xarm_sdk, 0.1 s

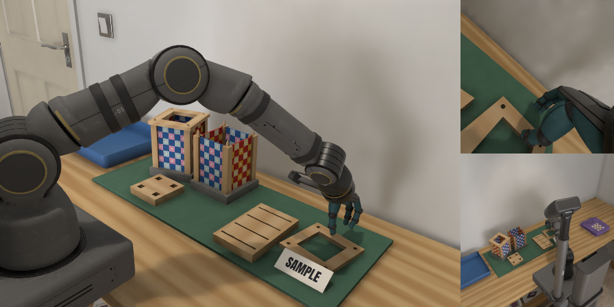R 580 -290 47, 0 0 -100, 98 -18 0, 41, tips 12 12 104, 18 66 106, 3 66 105. Base. Camera -167 -582 559, 71 58 -41, 64 -77 3
arm.set_servo_cartesian([580.5, -290.0, 46.6, -179.9, -0.1, 79.5])
arm.set_gripper_position(434)
arm.move_thumb(12.3, 12.5, 104.2)
arm.move_index(18.1, 66.1, 105.6)
arm.move_middle(3.0, 66.4, 105.2)
base.move(0.0, 0.0, 0.0)

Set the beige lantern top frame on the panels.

arm.set_servo_cartesian([580.5, -290.0, 28.2, -179.9, -0.1, 79.5])
arm.set_gripper_position(339)
arm.move_thumb(12.3, 18.4, 104.2)
arm.move_index(18.1, 60.1, 105.6)
arm.move_middle(3.0, 61.4, 105.2)
base.move(0.2, 0.2, 0.0)
